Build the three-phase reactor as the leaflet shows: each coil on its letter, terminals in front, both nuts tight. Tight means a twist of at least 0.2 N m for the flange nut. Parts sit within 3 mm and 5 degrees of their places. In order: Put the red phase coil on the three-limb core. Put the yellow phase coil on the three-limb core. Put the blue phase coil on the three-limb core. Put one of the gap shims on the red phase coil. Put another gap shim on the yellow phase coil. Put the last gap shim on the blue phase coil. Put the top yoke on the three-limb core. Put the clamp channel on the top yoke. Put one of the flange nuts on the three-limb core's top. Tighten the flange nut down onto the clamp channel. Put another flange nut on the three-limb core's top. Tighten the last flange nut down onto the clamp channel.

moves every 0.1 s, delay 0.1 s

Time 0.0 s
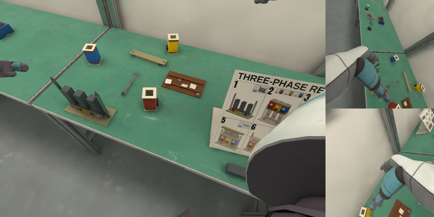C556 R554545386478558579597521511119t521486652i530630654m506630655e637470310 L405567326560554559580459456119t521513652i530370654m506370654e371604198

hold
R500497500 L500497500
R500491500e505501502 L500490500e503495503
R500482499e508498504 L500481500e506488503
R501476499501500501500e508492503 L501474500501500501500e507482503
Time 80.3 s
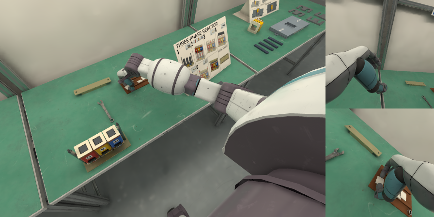C556 R446680410504600498432504573011t524535634i526580636m508554593e565620342 L330598299533571562572524435071t522488653i530397655m506396655e357538140

Rt500500499i500499499m500500499
Rt500502498i500498498m500499496
hold
Rt500503499i500496499m500500496
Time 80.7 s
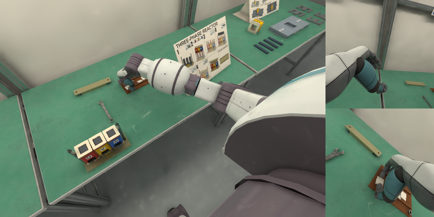C556 R446680410504600498432505573011t524535633i526579635m509554591e565620342 L330598299533571562572524435071t522488653i530396655m506396655e357538140

Ri501495499m500500496
Rm500500496
R500499500m500500496
R500496500m500500496
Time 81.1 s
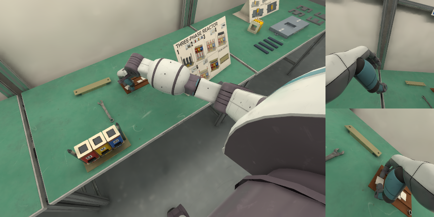C556 R446679410504600498432504573011t524535633i526579636m509554586e565620342 L330598299533571562572524435071t522488653i530397655m506396655e357538140

R500491500
R499486499m500501497
R498482495
R496475486
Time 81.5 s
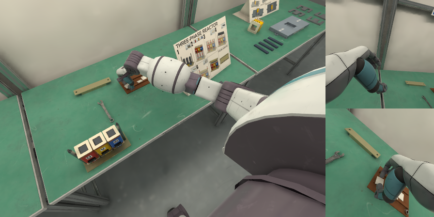C556 R446675410504600498432504573011t524535634i526579636m509554582e566620343 L330598299533571562572524435071t522488653i530397655m506396655e357538140

R494470475500501500500
R490469461
R487471450500502500500e500504496
R485474444500503500500
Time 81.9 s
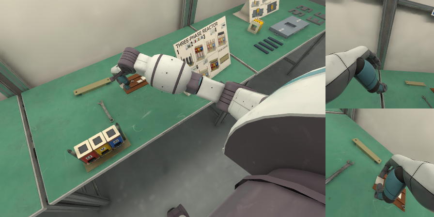C556 R443662397503600498433504574011t524535634i526579636m509555581e568619343 L330598299533571562572524434071t522488653i530397655m506396655e357538140

R485477443500503500500
R485481442499503500500
R484482442499503500500
R484484440500502500500
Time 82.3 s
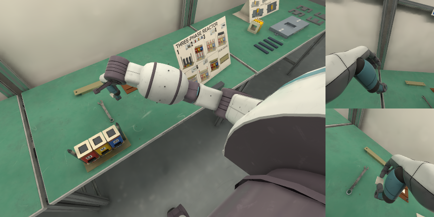C556 R437653372502600498436503577011t524535634i526579636m509555581e565624339 L330598299533571562572524434071t522488653i530396655m506396655e357538140

R484485440500503500500e478513489
R484486440500503500500
R484486440500503500500
R484488439500503500500
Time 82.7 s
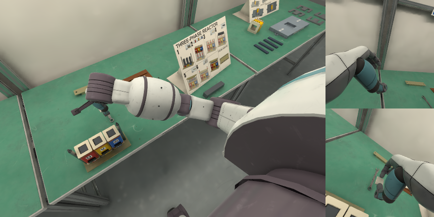C556 R431646347501600499440501580011t524535634i526579636m509555581e557630333 L330598299533571562572524434071t522488653i530396655m506396655e357538140

R484490439500503500500
R484493438e465513480
R484497440500502499500e466512479
R486503449e472511478
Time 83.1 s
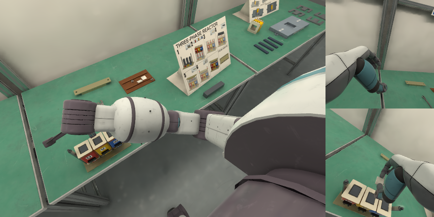C556 R425643321500600500443500582011t524535634i526579636m509555581e543637324 L330598299533571562572524434071t522488653i530397655m506396655e357538140

R490510460500501500500e482511480
R494514476e493508487
R497514488
R499508497
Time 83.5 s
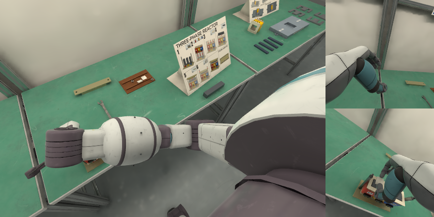C556 R421647306500600500444500583011t524535634i526579636m509555581e535641316 L331598299533571562572524435071t522488653i530397655m506396655e358538140

hold
hold
hold
R500501500
R500503500
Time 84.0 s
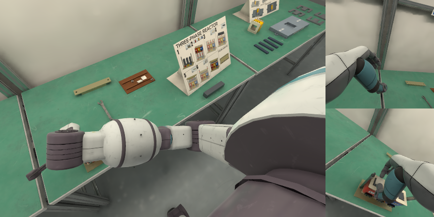C556 R421648305500600500444500583011t524535634i526579636m509555581e536642315 L330598299533571562572524435071t522488653i530397655m506396655e357538140

R500505500
R500506500
R500505501
R500505501
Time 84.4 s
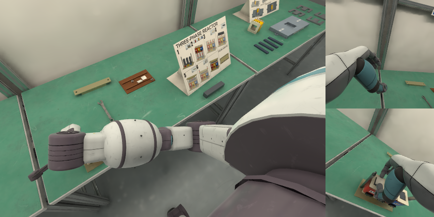C556 R421650305500600500444500583011t524535634i526579636m509555581e537642315 L330598299533571562572524435071t522488653i530397655m506396655e357538139

R500505500
R500505500
R500503500
R500500500
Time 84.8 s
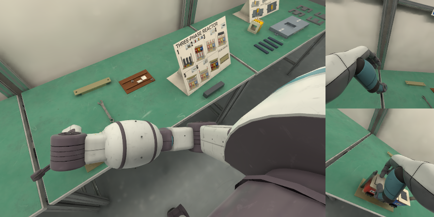C556 R421652306500600500444500583012t524534634i527578635m509555581e537642314 L330598299533571562572524435071t522488653i530396655m506396655e357538140

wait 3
R500500500
hold
Rt500502499i500498499
Rt500501500i500499500
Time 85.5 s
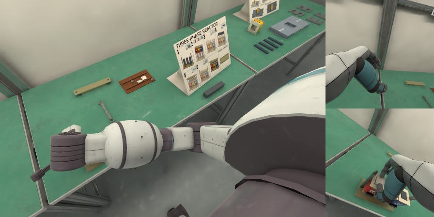C556 R421652306500600500444500583012t524534634i526578635m509555581e538642314 L330598299533571562572524435071t522488653i530397655m506396655e357538140

Rt500499500i500501500
hold
Rt500498500i500502500
Rt500498500i500502500
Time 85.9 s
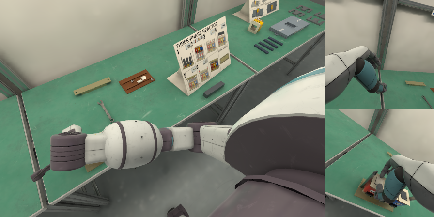C556 R421652306500600500444500583013t524533634i526579635m509555581e538642314 L330598299533571562572524435071t522488653i530397655m506396655e357538139

Rt500496500i499505500
Rt500498500
hold
Ri500502500
hold
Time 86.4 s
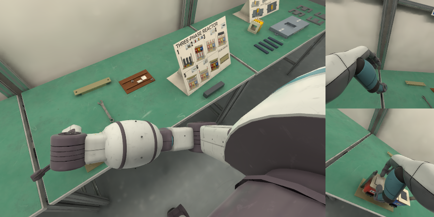C556 R421652306500600500444500583018t524530634i526584635m509555581e538642314 L330598299533571562572524435071t522488653i530397655m506396655e357538140

hold
Lm500501500
Lt499504501i498494501m500512496
Ri500499500 Lt500513501i496485501m500528482
Lt500518501i493482500m502545456
Lt501519499i494484498m502536448
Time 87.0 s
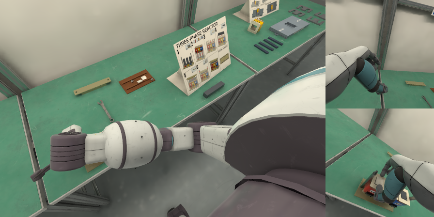C556 R421652306500600500444500583018t524530634i526584635m509555581e538642314 L330598299533571562572524435074t521496654i527386656m506417644e357538139

Lt500515498i495488497m502520462
Lt500508498i498493498
Lm501502492
Lm500500495
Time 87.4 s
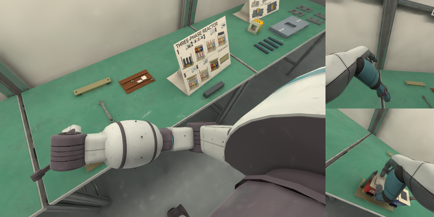C556 R421652306500600500444500583018t524530634i526584635m509555581e538642314 L330598299533571562572524435084t522513652i522371653m508446598e357538139

R500498500
R500493500
R500487500t500501500i500501500m500499504 Lm500500499
R501482501m500500507
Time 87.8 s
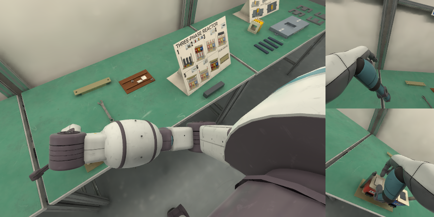C556 R421650305500600500444500583018t524530634i526584635m509555581e537642314 L330598299533571562572524435085t522514652i522371653m508446593e357538139

R505479507m500500508
R514474518500501501500t500501499m500500507
R523471529499501504500m500500505e522491519
R530471537499501508500e539490520
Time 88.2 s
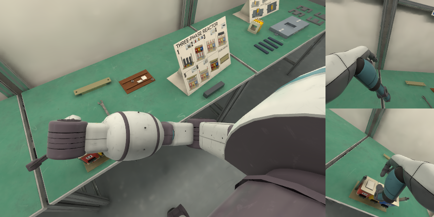C556 R425640311498600500445499583017t524532633i526584635m509554590e537641317 L331598299533571562572524435085t522514652i522371653m508446593e358538140

R534472543499502511500e551491516
R536474545498502513500m500500501e561490511
R536476545498502515500e567488508
R537477546499503516500e571485504
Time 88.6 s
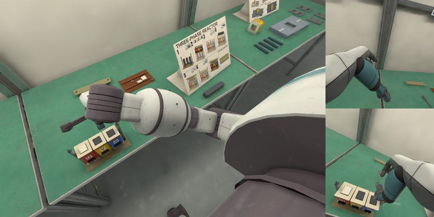C556 R438627329481598497447492585017t524532633i526584635m509554593e557636325 L330598299533571562572524435085t522514652i522371653m508446593e357538140

R538479546499503516500
R538478547499502516500
R538479547499502516500
R538480548499503516500
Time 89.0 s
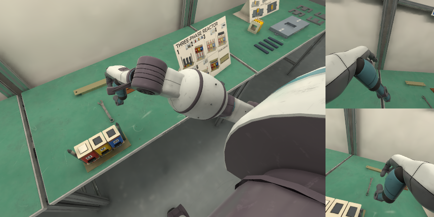C556 R453617350459591496453482587017t524532633i526584635m509554593e587628326 L330598299533571562572524435085t522514652i522371653m508446593e357538139

R538482548499503516500
R538482548499503516500
R538483548500503516500
R537483547500503515500
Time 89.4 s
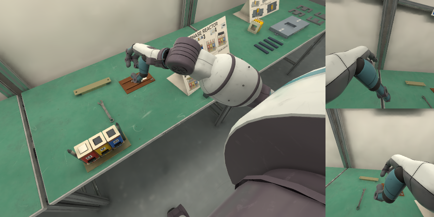C556 R469607370439579497461474588017t524532633i526584635m509554593e613617321 L330598299533571562572524435085t522514652i522371653m508446593e357538139

R535484545500503512500
R532486542500502509500e527474495
R527489535500501506500e522474500
R519491526500501503500e514480503
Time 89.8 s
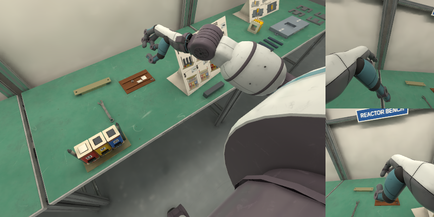C556 R482599389427568498468468589017t524532633i526584635m509554593e628605317 L330598299533571562572524435085t522514652i522371653m508446593e357538140

R512495516
R505497508
R501500502
hold
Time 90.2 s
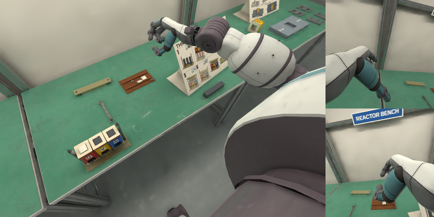C556 R486597395426567498469468590017t524532633i526584635m509554593e633598318 L330598299533571562572524435085t522514652i522371653m508446593e357538139

hold
hold
B503498500
B512492500
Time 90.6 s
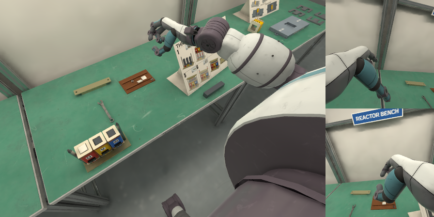C556 R486597395426567498469468590017t524532633i526584635m509554593e633599318 L330598299533571562572524435085t522514652i522371653m508446593e357538139

B524484500
B534477500
B541472500
B545469500
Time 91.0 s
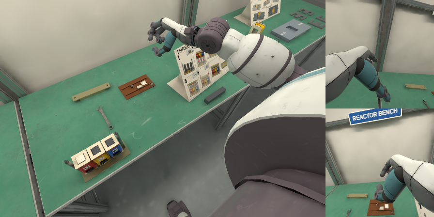C556 R487597395426567499469468590017t524532633i526584635m509554593e633599316 L330598299533571563572524435085t522514652i522371653m508446593e358538138

B546468500
B542471500
B536476500
B527482500
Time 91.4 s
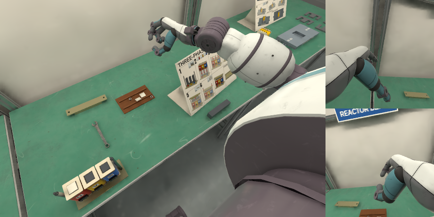C556 R486597395426567498469468590017t524532633i526584635m509554593e633599314 L330598298533571562572524434085t522514652i522371653m508446593e357538136

B515489500
hold
R501496494
hold
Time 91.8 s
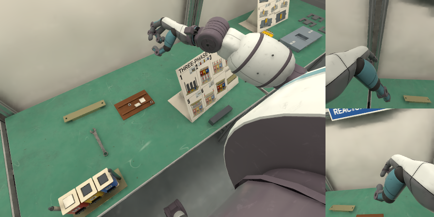C556 R486597395426567498469468590017t524532633i526584635m509554593e633598317 L331598298533571562572524434085t522514652i522371653m508446593e357538139

hold
hold
hold
hold
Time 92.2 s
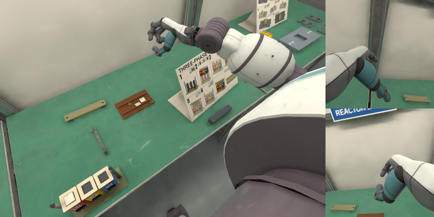C556 R487597395426567498469468590017t524532633i526584635m509554593e633599317 L331598299533571562572524435085t522514652i522371653m508446593e358538139

hold
hold
hold
hold
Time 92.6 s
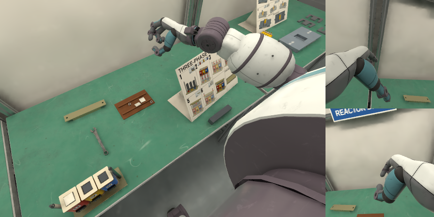C556 R486597395426567499469468590017t524532633i526584635m509554593e633599318 L330598299533571562572524435085t522514652i522371653m508446593e357538140

hold
hold
hold
hold
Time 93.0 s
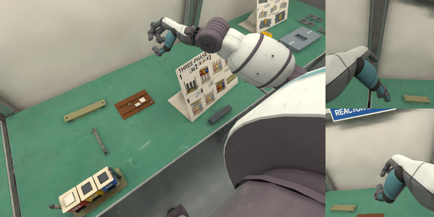C556 R487597395426567498469468590017t524532633i526584635m509554593e633599318 L330598299533571562572524435085t522514652i522371653m508446593e357538139

L505495503t500497501i500509502
L513491509500501500500t500494501i500513502
L525496517499503500500t500491501i500514501
L536506523499505500500t500490500i500512500
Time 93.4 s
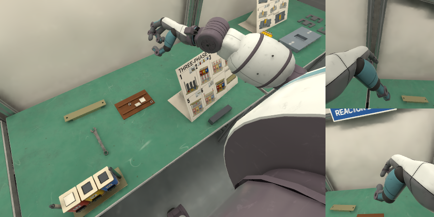C556 R487597395426567499469468590017t524532633i526584635m509554593e633599318 L334595301534571562571524434075t522509653i522381655m508446593e357538140

L543513529499508500500t500490500i500510500
L544517530498511500500t500489500i500511498e486495535
L535516524498511500500t499489500i500511492e488490533
L524511517498510500500t500489499i502511486e491487527
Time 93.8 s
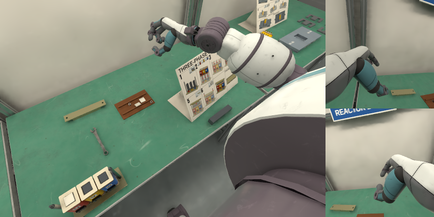C556 R487597395426567499469468590017t524532633i526584635m509554593e633599318 L353601313541573555562522424055t522497653i522396654m508446593e352538151

L520509512498509500500t500490494i502509483e493485525
L518509512499508501500t502489486i503509488e494492523
L518509513499508501500t503489482i502509494e495504520
L522514516497510500500t502492486i501504499e495516521
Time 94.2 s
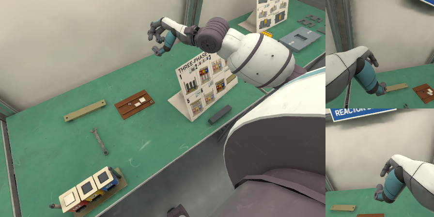C556 R486597395426567499469468590017t524532633i526584635m509554593e633599318 L361606319547574547551521416034t523482644i525409636m508446593e348533162

L527514519497513500500t500495492i500503500e494521524
L529516520498514501500t500496497
L535520524498517501500
L541520530498520502500t500497500i500501500
